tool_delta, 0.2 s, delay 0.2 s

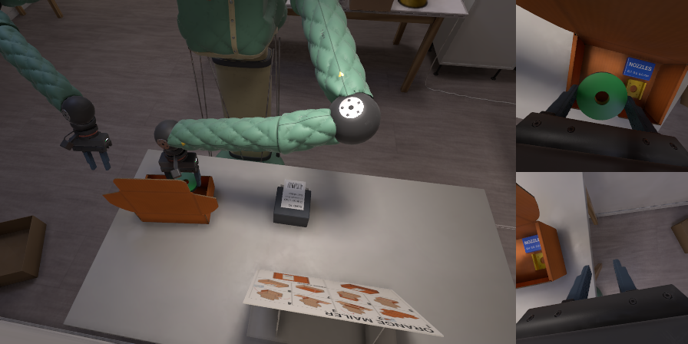R -572 815 597, -2 94 -34, -100 0 5, 40. L -268 832 536, 0 99 -14, -100 1 4, 82. Base. Camera 959, -2 82 57, 100 3 0

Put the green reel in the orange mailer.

R500499500500500500500 L506505510499500500495 B500500500
